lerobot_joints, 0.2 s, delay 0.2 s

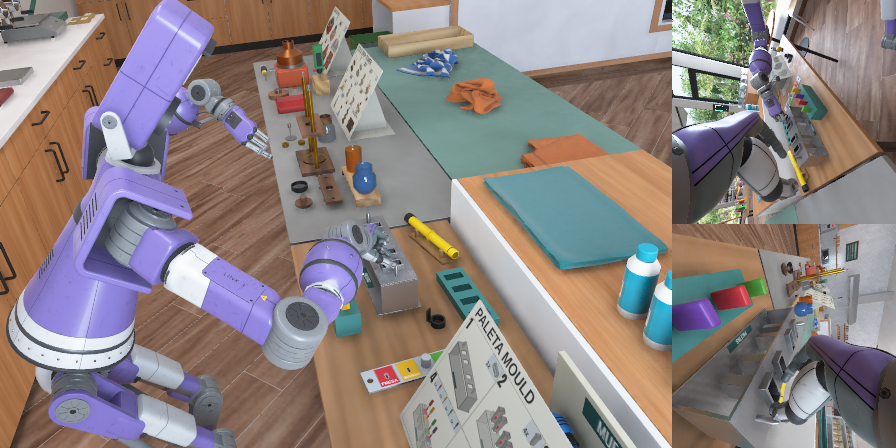R joints 79 46 -67 108 39 -41 -27, 587 -92 122, 69 -12 -72, 19 98 1, 19, tips 15 23 124, 15 71 126, 6 43 73, -10 41 66. L joints 8 70 41 129 105 -67 -75, 416 292 293, 64 0 -77, 0 100 0, 20, tips 15 -23 124, 15 -71 125, 7 -43 74, -10 -40 66. Torso joints 411. Base. Camera 104 -1106 926, 28 80 -53, 92 -38 -8
{"right_j1.pos": 79.0, "right_j2.pos": 45.7, "right_j3.pos": -66.7, "right_j4.pos": 107.6, "right_j5.pos": 38.9, "right_j6.pos": -40.6, "right_j7.pos": -27.3, "right_grip.pos": 20, "right_thumb_x.pos": 15.0, "right_thumb_y.pos": 22.9, "right_thumb_z.pos": 124.3, "right_index_x.pos": 14.8, "right_index_y.pos": 70.8, "right_index_z.pos": 125.5, "right_middle_x.pos": 6.4, "right_middle_y.pos": 43.3, "right_middle_z.pos": 73.3, "right_ring_x.pos": -10.2, "right_ring_y.pos": 40.6, "right_ring_z.pos": 65.7, "left_j1.pos": 7.8, "left_j2.pos": 70.4, "left_j3.pos": 40.7, "left_j4.pos": 129.1, "left_j5.pos": 105.1, "left_j6.pos": -67.3, "left_j7.pos": -74.6, "left_grip.pos": 20, "left_thumb_x.pos": 14.8, "left_thumb_y.pos": -22.5, "left_thumb_z.pos": 123.9, "left_index_x.pos": 15.1, "left_index_y.pos": -71.1, "left_index_z.pos": 125.3, "left_middle_x.pos": 6.6, "left_middle_y.pos": -43.3, "left_middle_z.pos": 74.4, "left_ring_x.pos": -9.7, "left_ring_y.pos": -39.9, "left_ring_z.pos": 65.8, "t1.pos": 411.3, "forward.pos": 0.0, "left.pos": 0.0, "turn_left.pos": 0.0}

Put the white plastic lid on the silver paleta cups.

{"right_j1.pos": 84.2, "right_j2.pos": 53.4, "right_j3.pos": -65.9, "right_j4.pos": 111.2, "right_j5.pos": 52.7, "right_j6.pos": -40.9, "right_j7.pos": -34.3, "right_grip.pos": 20, "right_thumb_x.pos": 15.2, "right_thumb_y.pos": 22.4, "right_thumb_z.pos": 124.4, "right_index_x.pos": 14.7, "right_index_y.pos": 70.3, "right_index_z.pos": 125.5, "right_middle_x.pos": 6.4, "right_middle_y.pos": 43.5, "right_middle_z.pos": 73.9, "right_ring_x.pos": -10.2, "right_ring_y.pos": 40.5, "right_ring_z.pos": 65.5, "left_j1.pos": 7.9, "left_j2.pos": 70.5, "left_j3.pos": 40.7, "left_j4.pos": 129.2, "left_j5.pos": 105.1, "left_j6.pos": -67.3, "left_j7.pos": -74.5, "left_grip.pos": 20, "left_thumb_x.pos": 14.8, "left_thumb_y.pos": -22.5, "left_thumb_z.pos": 123.9, "left_index_x.pos": 15.0, "left_index_y.pos": -70.9, "left_index_z.pos": 125.2, "left_middle_x.pos": 6.6, "left_middle_y.pos": -43.4, "left_middle_z.pos": 74.6, "left_ring_x.pos": -9.8, "left_ring_y.pos": -39.9, "left_ring_z.pos": 65.9, "t1.pos": 411.3, "forward.pos": 0.2, "left.pos": 0.2, "turn_left.pos": 0.0}
